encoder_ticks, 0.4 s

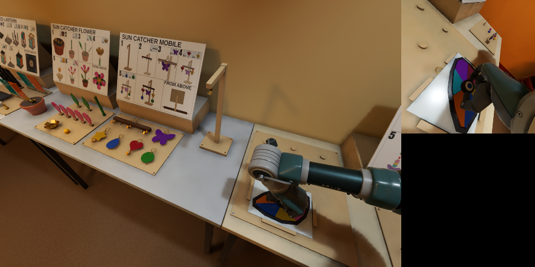R joints 87 31 -106 114 -106 111 -9, 431 -118 9, 0 1 -100, 8 -100 -1, 17, tips 16 24 106, 17 69 107, 7 44 66, -9 40 59, -21 40 53. Torso joints 580. Base. Camera 128 30 539, 66 28 -70, 40 -92 0
3036,2398,840,3350,841,3310,1944,17,16,24,106,17,69,107,7,44,66,-9,40,59,-21,40,53,580,0,0,2048

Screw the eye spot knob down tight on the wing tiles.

3080,2373,800,3143,1197,3220,2368,2,18,33,103,18,60,104,7,45,63,-10,41,57,-21,41,52,581,0,0,2048
